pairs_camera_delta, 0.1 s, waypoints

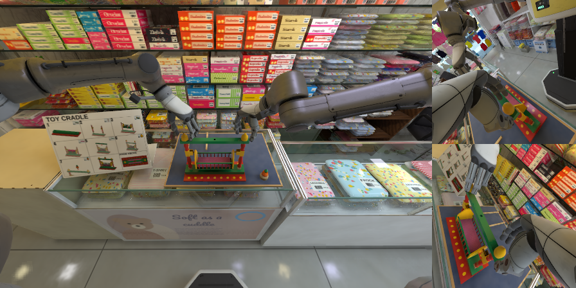R 113 -38 565, 2 73 68, -58 -54 60, 48, tips 13 19 134, 26 83 136, 7 82 135, -11 43 71. L -126 -38 564, -2 73 68, -95 -23 23, 48, tips 13 -19 134, 26 -83 135, 7 -83 135, -11 -43 71. Base. Head 0 43. Camera 1484, 0 -73 -68

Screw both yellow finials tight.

R: position x=+0 y=-1 z=+0 rotation rx=-0.1 ry=-20.4 rz=-18.0 thumb thumb_x=+0 thumb_y=-1 thumb_z=+0 middle middle_x=+0 middle_y=+0 middle_z=+0 ring ring_x=+0 ring_y=+0 ring_z=-1 | L: position x=-1 y=-1 z=+1 rotation rx=+0.3 ry=-19.6 rz=-19.5 thumb thumb_x=+0 thumb_y=+0 thumb_z=+0 ring ring_x=+0 ring_y=+0 ring_z=+0 | base forward=+0 left=+0 turn_left=+0.0 | head pan=+0.2 tilt=+0.0
